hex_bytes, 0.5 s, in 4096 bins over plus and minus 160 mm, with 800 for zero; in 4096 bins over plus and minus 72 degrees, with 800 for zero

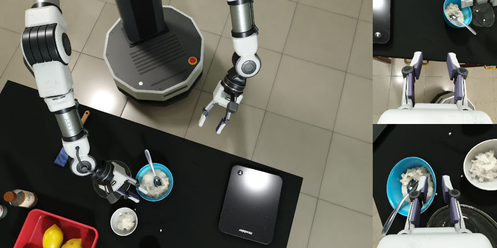R -162 1053 109, 62 70 -34, -71 33 -63, 26. L 62 957 303, -41 69 -59, -91 -27 31, 45. Camera 1867, -1 95 30, 100 1 0

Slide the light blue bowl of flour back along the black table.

8EC79C4797F17F381087F800800800800800800880
